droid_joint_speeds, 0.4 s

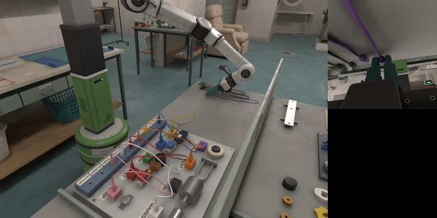R joints -53 69 119 47 -100 -104 -7, 667 201 26, -76 -13 -64, 17 -99 0, 11. Torso joints 562. Base. Camera 1000 -837 535, -45 73 -50, 85 52 -1

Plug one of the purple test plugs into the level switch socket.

[-0.38, 0.39, -0.10, 1.21, -0.06, 0.29, -0.70, 1.00, 0.000, 0.000, 0.000, 0.000]
